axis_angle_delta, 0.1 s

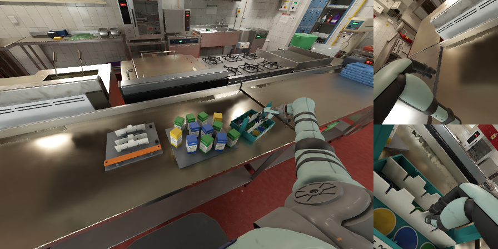R 449 -672 65, 12 6 -99, 97 23 13, 0, tips 13 33 104, 18 44 106, 3 45 104. L 420 502 336, 0 0 -100, -77 -64 0, 81, tips 13 10 103, 18 -89 104, 3 -90 105. Base. Head -22 41. Camera 108 -32 567, 65 -28 -71, -37 -93 3

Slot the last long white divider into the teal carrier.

right position: 0.0 0.0 -0.1; gripper: 0.0; thumb: 0.1 0.1 -0.1; index: 0.0 -0.1 0.0
left position: 0.0 0.0 0.0
base: 0.0 0.0 0.0
head: 0.2 0.0
